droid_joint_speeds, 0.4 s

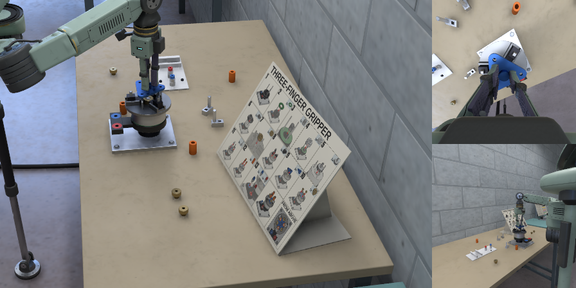R joints 69 107 -70 111 -66 102 -116, 637 -64 178, 0 0 -100, -26 -96 0, 21. Torso joints 619. Base. Camera 923 -1683 1139, -5 81 -58, 100 8 3

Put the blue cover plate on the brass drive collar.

[0.00, -0.02, -0.03, 0.04, -0.03, -0.03, 0.04, 0.89, 0.000, 0.000, 0.000, 0.000]
